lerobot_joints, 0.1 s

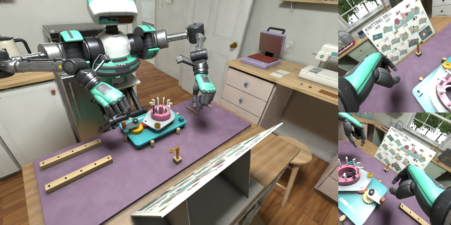R joints 112 74 -97 121 81 -47 42, 498 -174 180, 10 31 -95, 95 25 19, 3, tips 15 34 124, 16 60 125, 6 43 74, -10 40 66, -21 39 59. L joints 119 47 -111 97 85 -41 46, 593 108 157, 5 -24 -97, -96 25 -11, 8, tips 15 -30 124, 15 -63 125, 6 -44 75, -10 -40 66, -22 -39 60. Torso joints 228. Base. Camera 1005 -380 558, -64 52 -57, 61 79 4
{"right_j1.pos": 112.1, "right_j2.pos": 74.0, "right_j3.pos": -96.7, "right_j4.pos": 121.0, "right_j5.pos": 80.8, "right_j6.pos": -46.6, "right_j7.pos": 42.2, "right_grip.pos": 3, "right_thumb_x.pos": 15.1, "right_thumb_y.pos": 34.2, "right_thumb_z.pos": 124.2, "right_index_x.pos": 15.9, "right_index_y.pos": 60.3, "right_index_z.pos": 125.0, "right_middle_x.pos": 6.5, "right_middle_y.pos": 43.3, "right_middle_z.pos": 74.2, "right_ring_x.pos": -9.6, "right_ring_y.pos": 40.1, "right_ring_z.pos": 65.7, "right_little_x.pos": -21.0, "right_little_y.pos": 39.0, "right_little_z.pos": 59.4, "left_j1.pos": 119.4, "left_j2.pos": 46.5, "left_j3.pos": -111.4, "left_j4.pos": 97.1, "left_j5.pos": 84.8, "left_j6.pos": -41.3, "left_j7.pos": 45.8, "left_grip.pos": 8, "left_thumb_x.pos": 14.9, "left_thumb_y.pos": -30.3, "left_thumb_z.pos": 124.3, "left_index_x.pos": 15.2, "left_index_y.pos": -62.8, "left_index_z.pos": 125.3, "left_middle_x.pos": 6.3, "left_middle_y.pos": -43.8, "left_middle_z.pos": 74.7, "left_ring_x.pos": -9.8, "left_ring_y.pos": -40.4, "left_ring_z.pos": 66.0, "left_little_x.pos": -21.5, "left_little_y.pos": -39.4, "left_little_z.pos": 59.6, "t1.pos": 227.5, "forward.pos": 0.0, "left.pos": 0.0, "turn_left.pos": 0.0}

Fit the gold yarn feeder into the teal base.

{"right_j1.pos": 110.5, "right_j2.pos": 79.5, "right_j3.pos": -96.0, "right_j4.pos": 113.1, "right_j5.pos": 99.7, "right_j6.pos": -44.1, "right_j7.pos": 17.7, "right_grip.pos": 3, "right_thumb_x.pos": 15.2, "right_thumb_y.pos": 34.3, "right_thumb_z.pos": 124.2, "right_index_x.pos": 15.8, "right_index_y.pos": 60.8, "right_index_z.pos": 125.1, "right_middle_x.pos": 6.4, "right_middle_y.pos": 43.2, "right_middle_z.pos": 74.2, "right_ring_x.pos": -9.7, "right_ring_y.pos": 40.1, "right_ring_z.pos": 65.2, "right_little_x.pos": -20.8, "right_little_y.pos": 38.8, "right_little_z.pos": 59.4, "left_j1.pos": 119.3, "left_j2.pos": 32.5, "left_j3.pos": -112.4, "left_j4.pos": 88.2, "left_j5.pos": 80.2, "left_j6.pos": -46.2, "left_j7.pos": 56.7, "left_grip.pos": 8, "left_thumb_x.pos": 15.0, "left_thumb_y.pos": -30.3, "left_thumb_z.pos": 124.8, "left_index_x.pos": 14.8, "left_index_y.pos": -63.3, "left_index_z.pos": 125.3, "left_middle_x.pos": 6.2, "left_middle_y.pos": -43.8, "left_middle_z.pos": 74.5, "left_ring_x.pos": -9.6, "left_ring_y.pos": -39.9, "left_ring_z.pos": 66.3, "left_little_x.pos": -21.0, "left_little_y.pos": -38.8, "left_little_z.pos": 59.9, "t1.pos": 226.6, "forward.pos": 0.0, "left.pos": 0.0, "turn_left.pos": 0.0}
